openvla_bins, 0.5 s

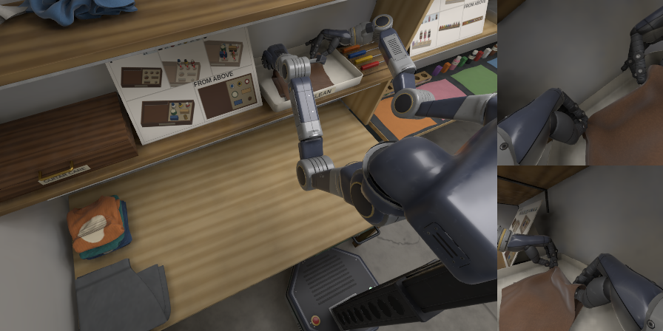R 242 -407 987, -62 67 40, -73 -69 2, 0, tips 15 36 124, 21 48 125, 5 47 126, -12 47 121, -28 103 103. L 102 -366 974, -8 10 99, 27 96 -7, 0, tips 16 -38 122, 22 -48 125, 3 -46 125, -13 -47 122, -28 -49 109. Base. Camera 1063, -1 -55 -84

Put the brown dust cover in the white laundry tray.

127 126 130 128 128 128 1 128 128 128 128 128 128 128 128 128 128 128 128 128 128 128 128 128 128 128 128 128 0 128 128 128 128 128 128 128 128 128 128 128 128 128 128 128 128 128 128
